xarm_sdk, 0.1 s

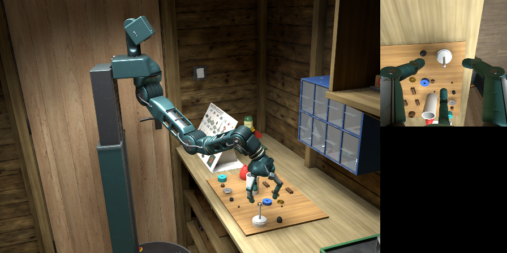R 481 -457 939, 0 0 -100, -92 39 0, 86, tips 0 -52 153, 44 26 152, -45 26 152. Base. Camera 139 -1608 1627, 7 94 -32, 99 -9 -5
arm.set_servo_cartesian([481.4, -457.4, 939.2, 180.0, -0.1, -113.0])
arm.set_gripper_position(497)
arm.move_thumb(0.0, -51.7, 152.5)
arm.move_index(44.3, 25.6, 152.2)
arm.move_middle(-44.8, 25.9, 152.5)
base.move(0.0, 0.0, 0.0)

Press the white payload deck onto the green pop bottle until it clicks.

arm.set_servo_cartesian([479.5, -456.5, 903.0, 180.0, -0.1, -113.0])
arm.set_gripper_position(449)
arm.move_thumb(0.0, -46.7, 152.5)
arm.move_index(40.3, 22.6, 152.2)
arm.move_middle(-40.8, 23.9, 152.5)
base.move(-0.2, 0.0, 0.0)
